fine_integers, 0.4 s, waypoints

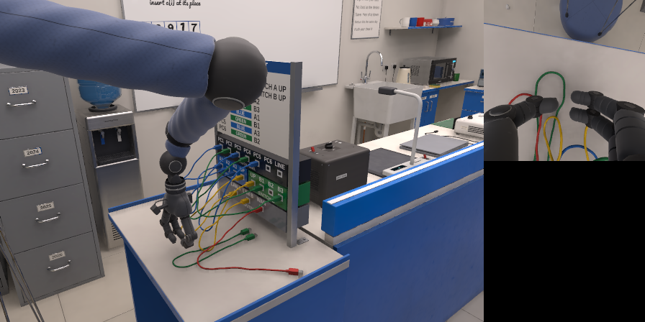R 590 -153 849, 0 -1 -100, -7 100 -1, 18, tips 0 -21 159, 15 19 160, -15 19 160. Base. Camera 182 -1051 1464, 55 76 -34, 80 -59 -2
59045,-15328,84891,1077,-31383,96,1775,0,-2091,15863,1517,1923,15986,-1517,1946,16000,0,0,0

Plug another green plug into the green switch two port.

58801,-15408,80281,1203,-31458,-3,1769,0,-2149,15874,1517,1911,15994,-1517,1933,16007,3,0,-2
